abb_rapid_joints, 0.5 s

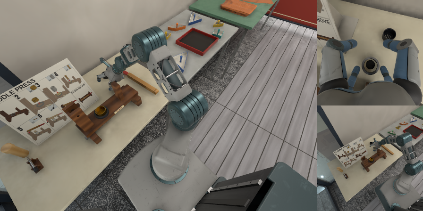R joints 63 -61 48 93 -17 4 114, 708 -74 92, 56 26 -78, -20 -87 -44, 100, tips 0 -59 158, 59 0 157, 0 60 157, -60 0 157. Torso joints 592. Base. Camera -7 117 791, 41 -36 -83, -66 -75 0
MoveAbsJ [63.5,-61.4,47.8,92.7,-16.5,4.0,114.5], vmax, fine, tool0;
g_MoveTo 99.9;
Set_thumb [0.0,-59.4,157.7];
Set_index [59.2,0.0,157.5];
Set_middle [0.0,59.5,157.1];
Set_ring [-59.6,0.0,157.3];
Set_torso [591.9];
Set_base [0.0,0.0,0.0];

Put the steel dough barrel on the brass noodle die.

MoveAbsJ [62.8,-60.8,49.4,92.0,-16.4,2.9,114.3], vmax, fine, tool0;
g_MoveTo 92.9;
Set_thumb [0.0,-53.4,157.7];
Set_index [53.2,0.0,157.5];
Set_middle [0.0,53.5,157.1];
Set_ring [-53.6,0.0,157.3];
